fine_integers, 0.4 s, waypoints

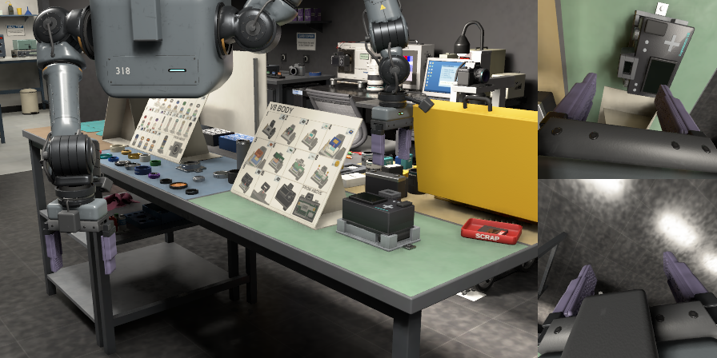R 511 -10 957, 0 0 -100, 0 -100 0, 94. L 48 566 1066, 0 1 -100, 72 -70 0, 80. Base. Camera 1501 492 1393, -96 -15 -26, -15 99 -2
51088,-1015,95671,-31414,2,0,9400,4804,56636,106622,-28889,-12226,-55,7972,0,0,0

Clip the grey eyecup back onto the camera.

51074,-1036,95638,-31415,1,-2,9400,4804,56641,107222,-28929,-12257,-7,7972,-11,3,1
